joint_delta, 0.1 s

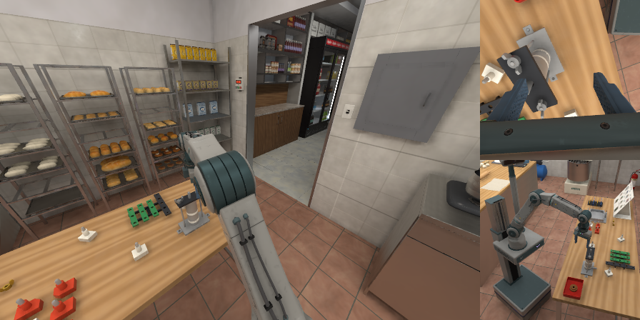R joints -26 29 -17 75 8 77 94, 601 152 260, 1 1 -100, -99 -11 -1, 80. Torso joints 497. Base. Camera 11 125 697, 85 -24 -46, -27 -96 0

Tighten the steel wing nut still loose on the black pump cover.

R482456498554489492512500 B500500500
